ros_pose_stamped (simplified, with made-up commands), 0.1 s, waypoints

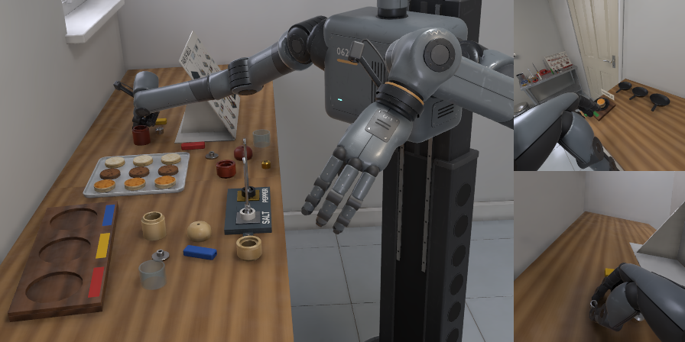R 181 -926 865, 29 -29 -91, -83 -55 -9, 2, tips 17 32 124, 24 56 125, 6 44 74, -13 40 66. L 599 338 1205, 15 -43 -89, -91 -41 5, 96, tips 17 13 122, 29 -106 123, 6 -107 125, -18 -107 121. Base. Camera 1205 912 1610, -58 -70 -41, -75 66 -6
right_pose: {position: {x: 0.1813, y: -0.9263, z: 0.8651}, orientation: {x: 0.858, y: -0.469, z: 0.202, w: 0.059}}
right_gripper: {position: 0.0019}
right_thumb: {thumb_x: 0.0168, thumb_y: 0.0315, thumb_z: 0.1236}
right_index: {index_x: 0.0243, index_y: 0.0563, index_z: 0.1250}
right_middle: {middle_x: 0.0056, middle_y: 0.0436, middle_z: 0.0743}
right_ring: {ring_x: -0.0131, ring_y: 0.0404, ring_z: 0.0662}
left_pose: {position: {x: 0.5993, y: 0.3378, z: 1.2052}, orientation: {x: 0.820, y: -0.522, z: 0.183, w: 0.148}}
left_gripper: {position: 0.0960}
left_thumb: {thumb_x: 0.0169, thumb_y: 0.0127, thumb_z: 0.1220}
left_index: {index_x: 0.0291, index_y: -0.1060, index_z: 0.1235}
left_middle: {middle_x: 0.0056, middle_y: -0.1069, middle_z: 0.1246}
left_ring: {ring_x: -0.0180, ring_y: -0.1070, ring_z: 0.1210}
base: {forward: 0.0000, left: 0.0000, turn_left: 0.000}

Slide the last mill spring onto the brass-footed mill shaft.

right_pose: {position: {x: 0.1813, y: -0.9265, z: 0.8647}, orientation: {x: 0.858, y: -0.469, z: 0.201, w: 0.060}}
right_gripper: {position: 0.0008}
right_thumb: {thumb_x: 0.0180, thumb_y: 0.0433, thumb_z: 0.1208}
right_index: {index_x: 0.0234, index_y: 0.0474, index_z: 0.1214}
right_middle: {middle_x: 0.0056, middle_y: 0.0436, middle_z: 0.0700}
right_ring: {ring_x: -0.0132, ring_y: 0.0405, ring_z: 0.0624}
left_pose: {position: {x: 0.5989, y: 0.3378, z: 1.2055}, orientation: {x: 0.819, y: -0.526, z: 0.180, w: 0.142}}
left_thumb: {thumb_x: 0.0168, thumb_y: 0.0126, thumb_z: 0.1220}
base: {forward: 0.0002, left: 0.0000, turn_left: 0.000}
